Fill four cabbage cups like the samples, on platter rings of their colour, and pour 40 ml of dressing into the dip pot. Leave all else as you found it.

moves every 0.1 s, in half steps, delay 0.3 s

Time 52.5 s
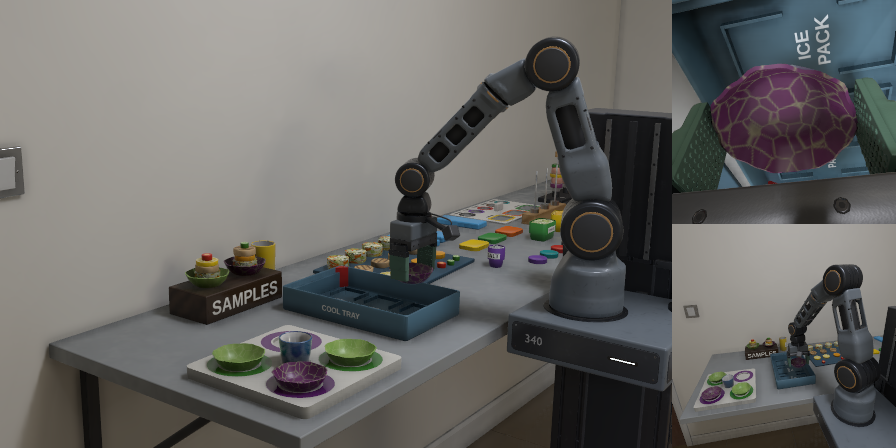C513 R535625685500600501438501422086e596519670

R414502434
R414500434
R414502434
R416502434
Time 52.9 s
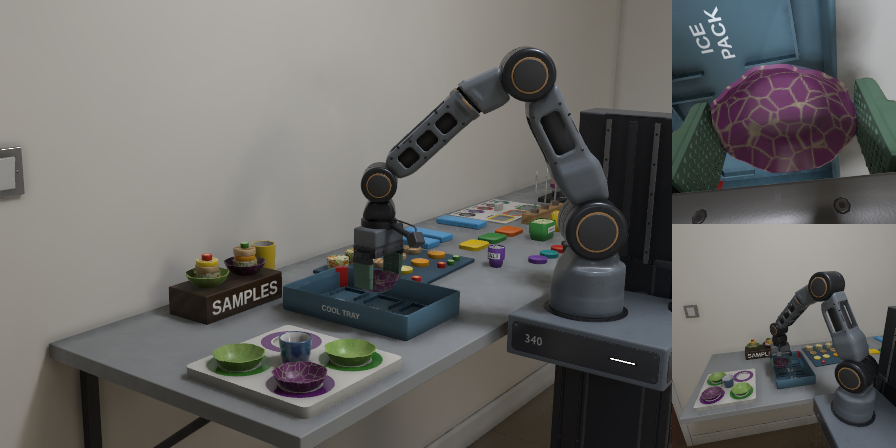C513 R514624670500600500438500421086e580526665

R417502437
R425502444
R442502457
R463502472
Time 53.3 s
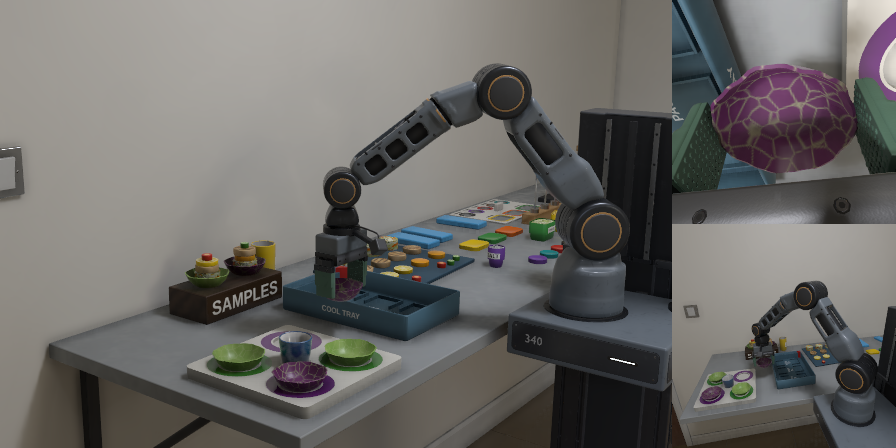C513 R498624657500600500438500421086e571532661

R481500488
hold
R500500500
hold
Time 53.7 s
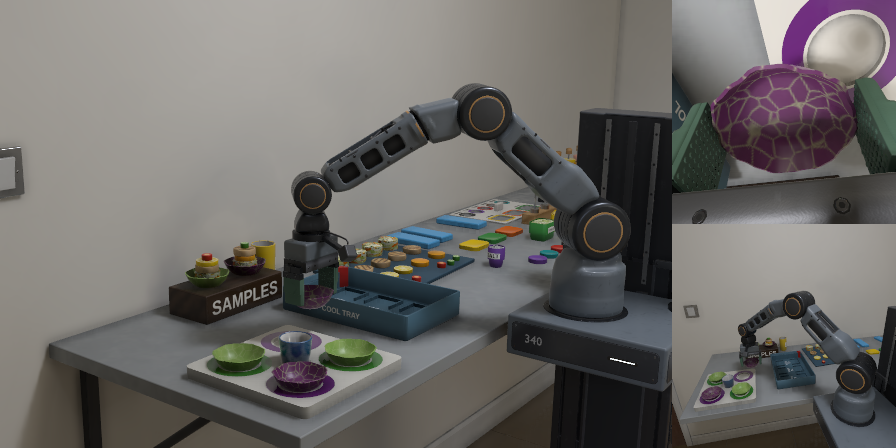C513 R486624648500600500438500421086e562540657

B501500500
B509500500
B522500500
B532500499
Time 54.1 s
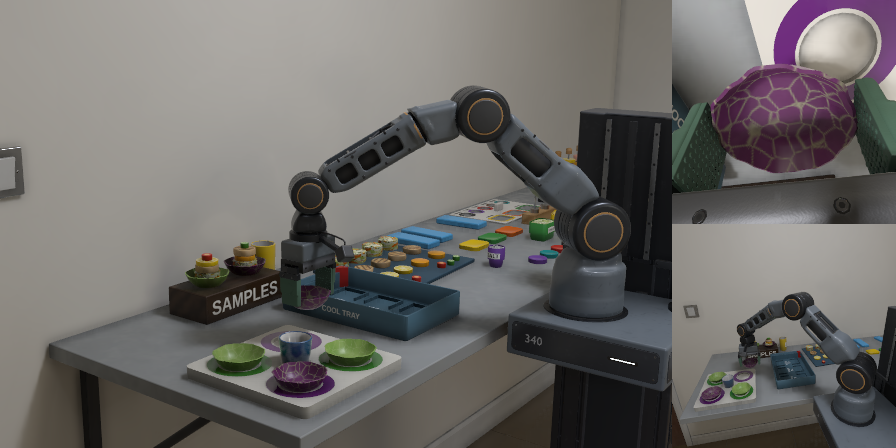C513 R485624647500600500438500421086e562541657

B530500499
B517500500
hold
hold
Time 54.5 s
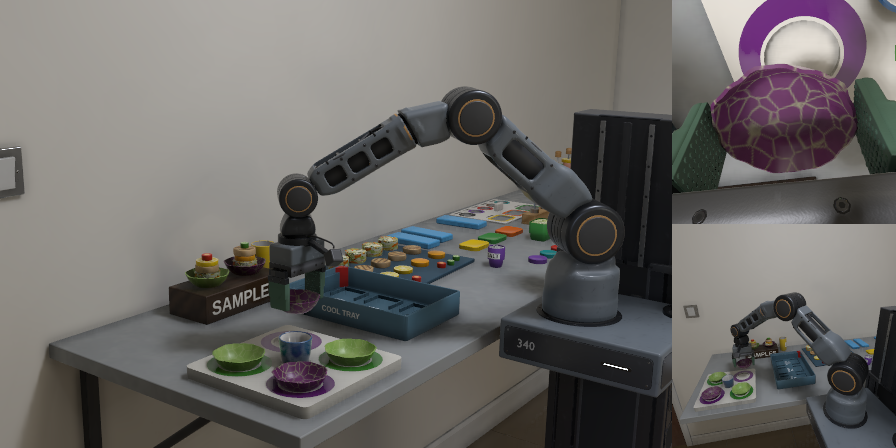C513 R479624640500600500438500421086e557541651

hold
hold
hold
R500518500
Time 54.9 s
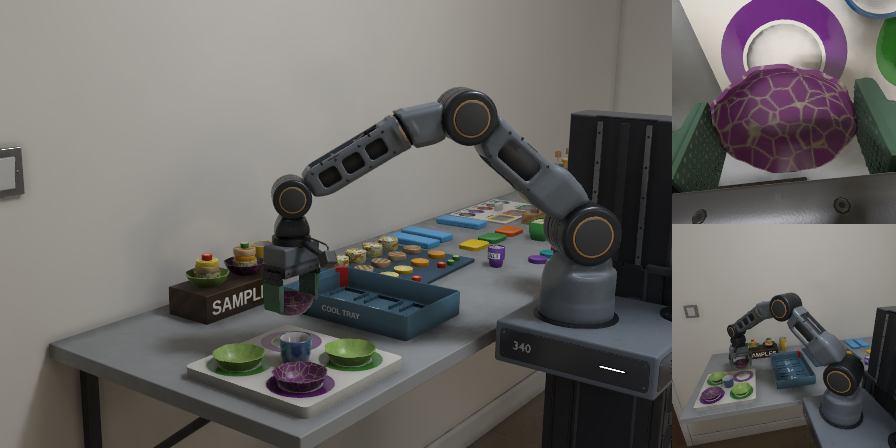C513 R477624638500600500438500421086e554541647

R498538499
R498554499
R499560502
R502554501
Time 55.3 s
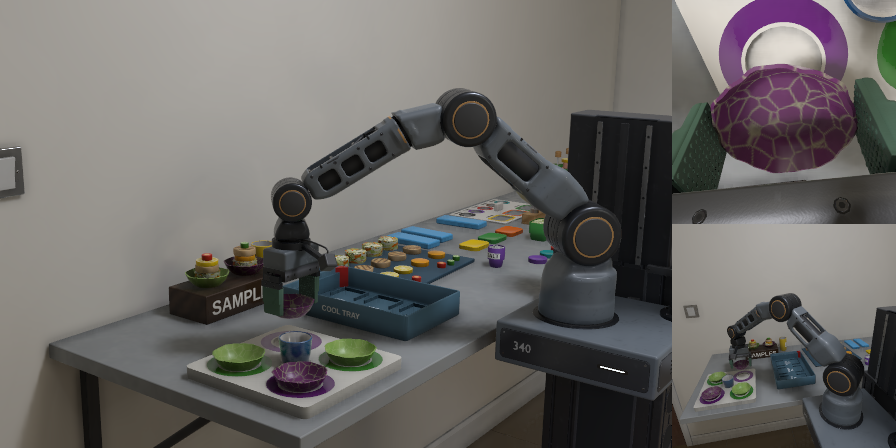C513 R477627638500600500438500421086e554541647

R500540500500500500510
R500522500
hold
hold
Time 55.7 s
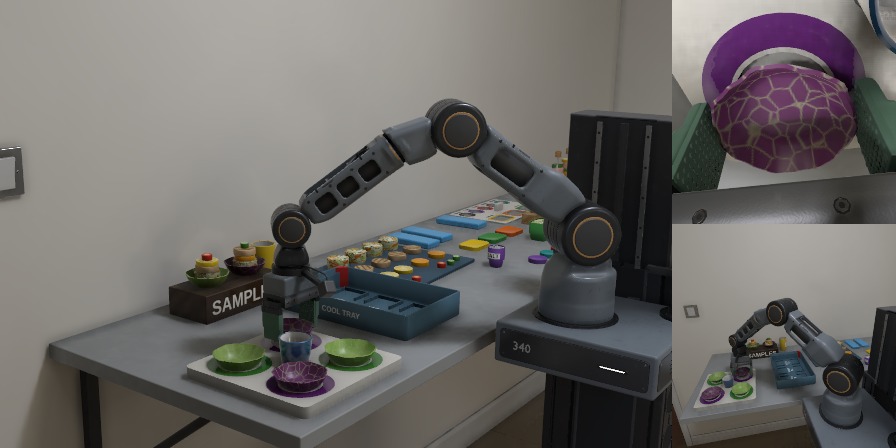C513 R477638638500600500438500421086e550546647

hold
hold
hold
hold
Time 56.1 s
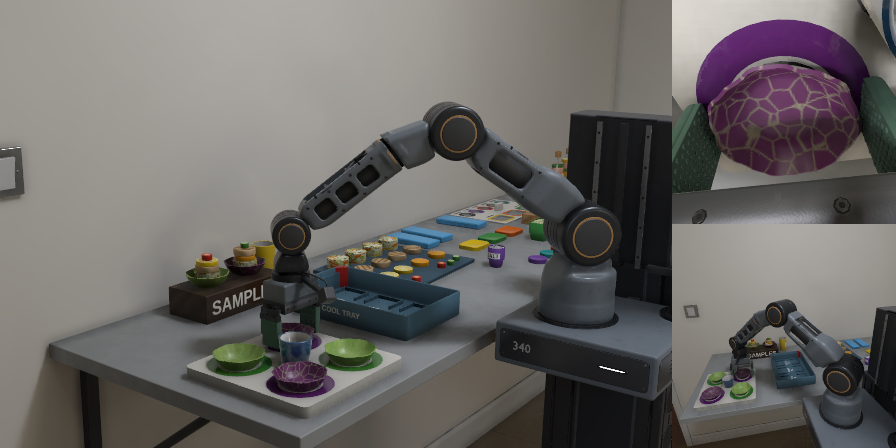C513 R477640638500600500438500421094e549547647

R500482500
R500464500500500500497
R503446505
R505442512
R510458530502500501496
R518480550501500502500
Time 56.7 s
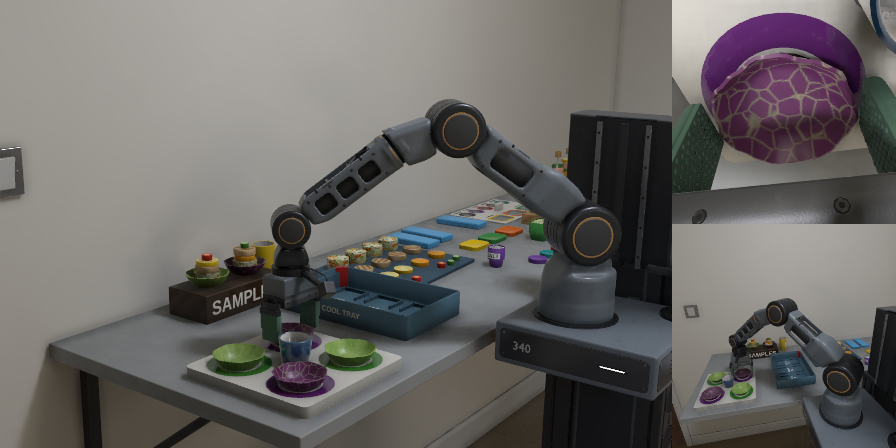C513 R477637638500600500438500421094e550545647

R526494573501500502497
R533498590503500503500
R535500599503500503497
R536500599503500503500
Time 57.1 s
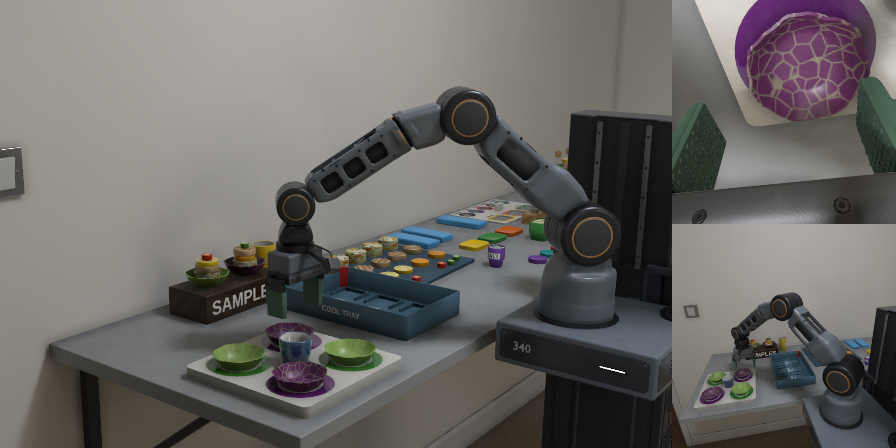C513 R479628644499600501439500421090e555540650

R538500602505500506497
R538500602
R538500602503500503497
R536500601503502503500
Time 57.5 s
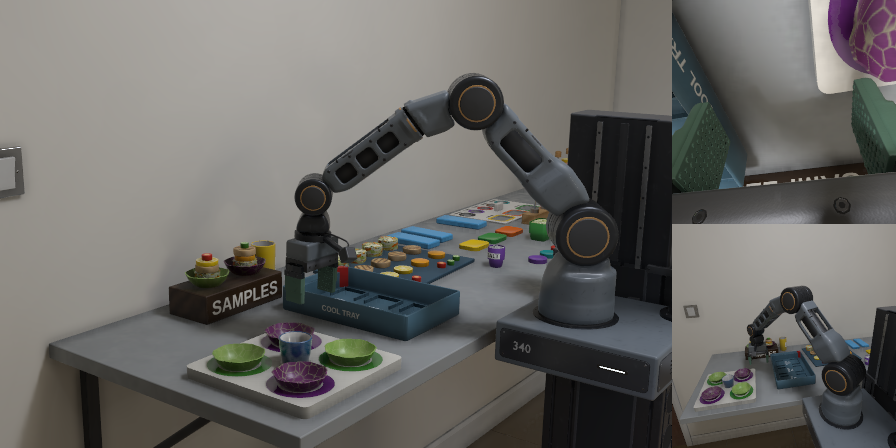C513 R488628667496600503439500421081e562533660

R536498601505502504497
R536498601505500504500
R536500601503500503497
R536500601503500503500
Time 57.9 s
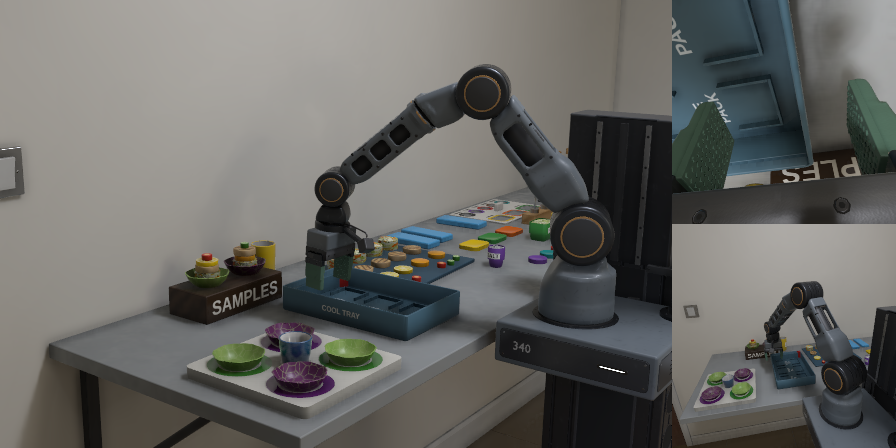C513 R495628686493600504438499421078e566531666

R536500601505500504497
R536500601505500506500
R535500599505500506497
R536500601
